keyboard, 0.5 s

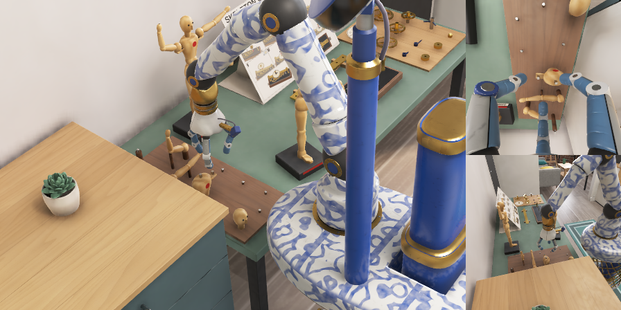R -149 1234 1431, 0 100 0, -92 0 -39, 61, tips 0 -39 147, 33 19 147, -34 19 147. Base. Camera 2121, -5 65 75, 100 8 0

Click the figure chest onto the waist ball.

> a29 f35 s13 k1 e3
